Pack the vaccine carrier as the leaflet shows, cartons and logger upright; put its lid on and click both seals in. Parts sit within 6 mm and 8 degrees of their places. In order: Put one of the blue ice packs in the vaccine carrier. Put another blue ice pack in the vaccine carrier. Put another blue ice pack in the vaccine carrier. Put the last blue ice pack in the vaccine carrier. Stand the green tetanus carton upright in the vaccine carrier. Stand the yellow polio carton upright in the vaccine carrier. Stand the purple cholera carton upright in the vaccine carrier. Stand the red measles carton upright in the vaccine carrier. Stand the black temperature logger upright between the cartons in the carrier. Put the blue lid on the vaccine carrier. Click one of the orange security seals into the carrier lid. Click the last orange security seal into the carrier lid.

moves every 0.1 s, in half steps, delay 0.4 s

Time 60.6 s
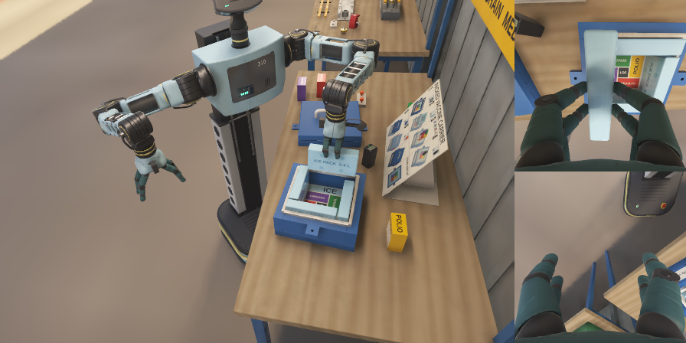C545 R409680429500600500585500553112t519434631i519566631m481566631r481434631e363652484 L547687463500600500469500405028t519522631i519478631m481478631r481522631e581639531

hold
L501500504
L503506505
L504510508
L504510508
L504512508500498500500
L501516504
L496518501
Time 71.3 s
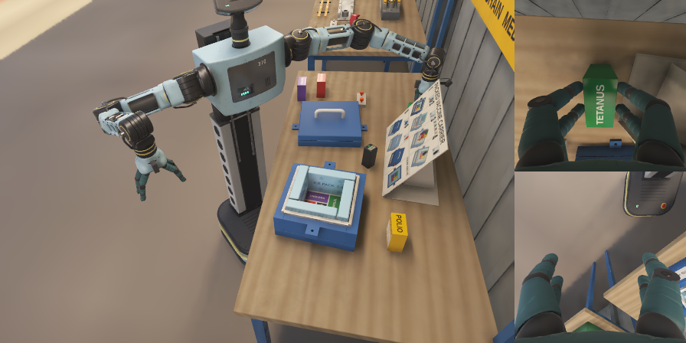C545 R409680429500600500585500553112t519434631i519566631m481566631r481434631e363652484 L660723566500600500482500402043t519529631i519470631m481470631r481531632e591649595

Lt500491498i500512497m500513497r500488497
Lt500490498i500515496m500516496r500485496
hold
Lm500514496
Lt500492498
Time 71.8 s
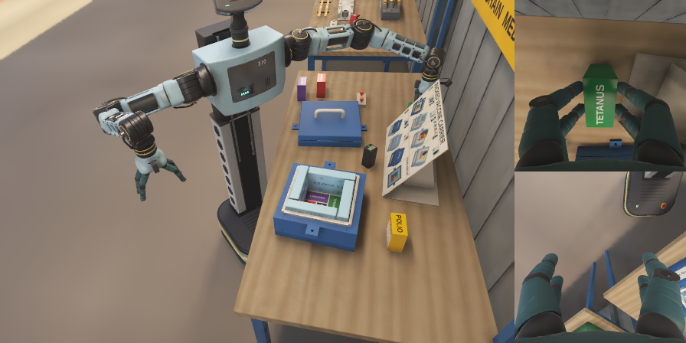C545 R409680429500600500585500553112t519434631i519566631m481566631r481434631e363652484 L660723566500600500482500402040t519528631i519471631m481472631r481528631e591649595

hold
L498498499
hold
L497494501
L499490504
L501480511
L501470517
L502456524
L502446526
L502438524
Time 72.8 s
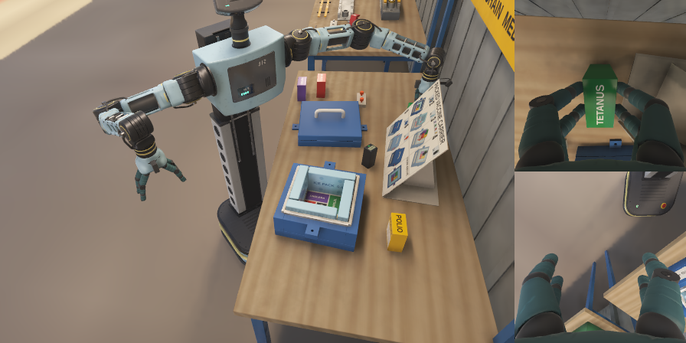C545 R410680429500600500585500553112t519434631i519566631m481566631r481434631e363652484 L660722566500600500482500402038t519527631i519472631m481473631r481527631e591649595

L501438515
L497428508500498500500
L495410503502494501500
L483392501502482501500
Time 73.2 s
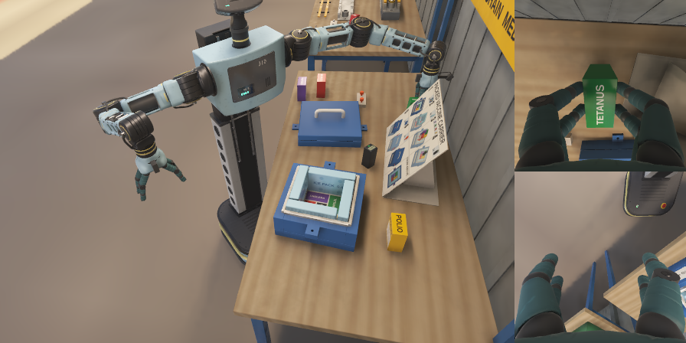C545 R409680429500600500585500553112t519434631i519566631m481566631r481434631e363652484 L661716569500600500482500402038t519527631i519472631m481473631r481527631e590648598

L466386499500466500500
L439406494500452500500
L410440484500440500500
Re502500501 L393472472499434502500e462504563
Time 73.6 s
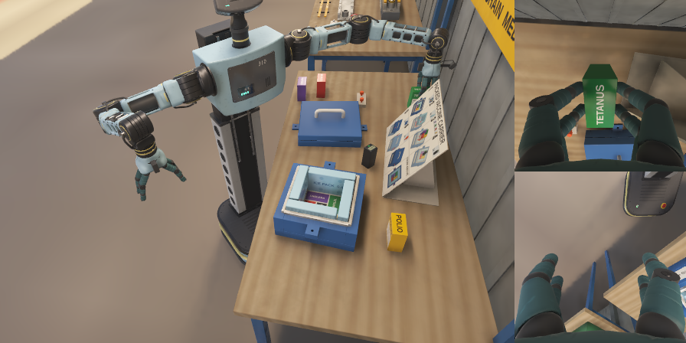C545 R410680429500600500585500553112t519434631i519566631m481566631r481434631e363652484 L661704571500600500483500401038t519527631i519472631m481473631r481527631e590646600

L389490460499430502500
L392500451499430502500
L396502446499430502500
L397500444499430504500
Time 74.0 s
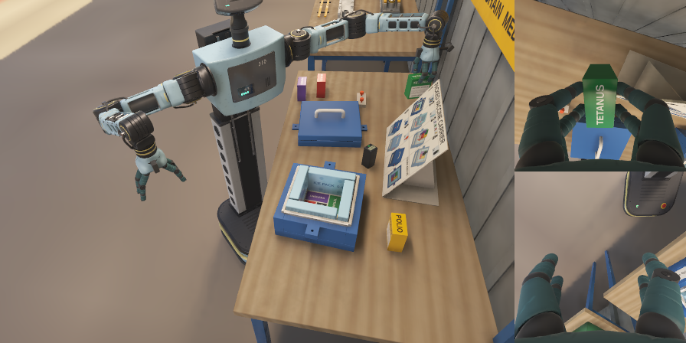C545 R409680429500600500585500553112t519434631i519566631m481566631r481434631e363652484 L652688570501600500508500400038t519527631i519472631m481473631r481527631e586643607

L397500444499430504500
L393500441499430504500
L392500438499430502500e502502501
L393500436499434502500e508504494
